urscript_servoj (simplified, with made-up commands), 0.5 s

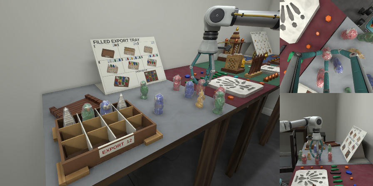R joints 122 69 -103 105 99 -95 -59, 583 -428 67, 0 0 -100, -8 100 0, 33, tips 0 -22 199, 21 12 199, -20 11 199. Torso joints 207. Base. Camera 211 219 320, 74 -53 -41, -58 -81 -1
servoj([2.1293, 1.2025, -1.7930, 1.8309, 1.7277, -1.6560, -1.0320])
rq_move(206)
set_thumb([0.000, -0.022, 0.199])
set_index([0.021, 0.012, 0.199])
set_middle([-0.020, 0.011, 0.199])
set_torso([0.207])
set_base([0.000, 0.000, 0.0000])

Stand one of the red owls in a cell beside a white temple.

servoj([2.2369, 1.1398, -1.7508, 1.7945, 1.8149, -1.7817, -0.9994])
rq_move(229)
set_thumb([0.000, -0.012, 0.197])
set_index([0.007, 0.003, 0.195])
set_middle([-0.006, 0.004, 0.194])
set_torso([0.208])
